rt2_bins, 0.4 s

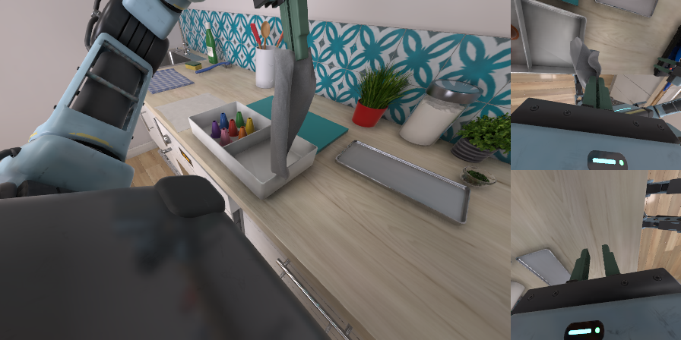R 456 -131 1038, 0 15 -99, -100 0 0, 24. L 444 259 1184, -1 -38 -92, -2 -92 38, 3. Base. Head 49 46. Camera 188 62 1245, 45 53 -72, 76 -65 0

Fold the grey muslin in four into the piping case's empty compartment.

0 128 128 128 128 128 128 199 128 145 86 131 128 128 255 128 128 128 128 128
